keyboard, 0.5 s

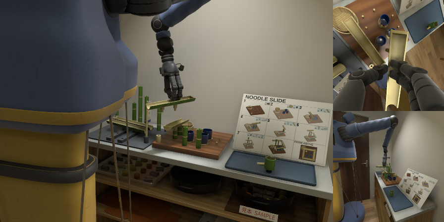R 45 282 1380, 19 96 -22, 45 -29 -85, 0, tips 0 -11 176, 15 11 178, -15 11 178. Base. Camera 1341, 1 24 97, 100 -3 0

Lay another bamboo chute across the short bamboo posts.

> d81 f26 s32 e33
